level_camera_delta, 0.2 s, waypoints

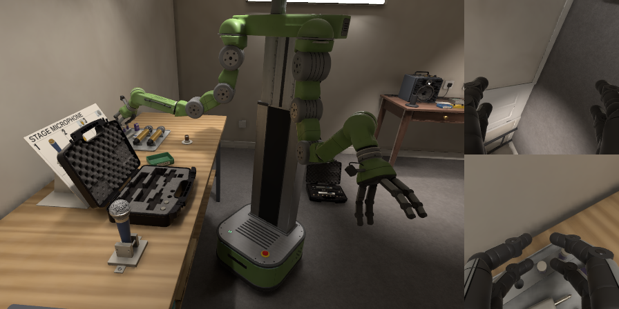R -631 505 1455, -61 68 41, 56 0 83, 21, tips 18 -19 147, 18 18 147, -18 18 147, -18 -19 147. L 400 416 518, 13 70 -71, -30 71 64, 126, tips 18 74 147, 18 -74 147, -18 -74 147, -18 74 147. Base. Camera 590, 1 44 90, 100 -3 0

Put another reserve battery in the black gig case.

R500516500500500500499i500499500m500500500r500499501 L500500500500500500500 B500500500
